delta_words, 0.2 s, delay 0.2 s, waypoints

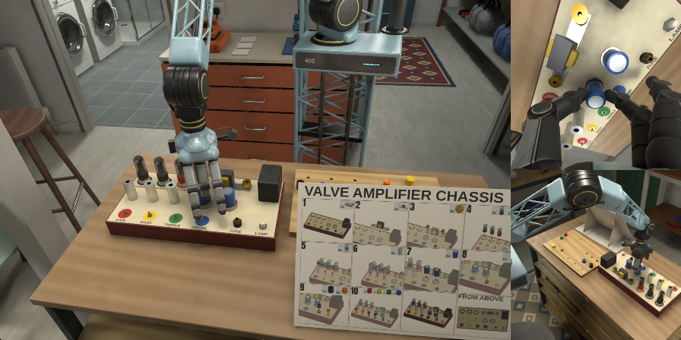R -164 592 708, 0 100 -5, 27 -5 -96, 27, tips 0 -27 175, 30 95 176, 0 24 177, -30 95 176. Base. Camera 708, -3 61 79, 100 5 0

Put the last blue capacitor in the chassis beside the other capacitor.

R down 10 ccw 1 close 14t500517494i500501499m500473489r500501499 B500500500
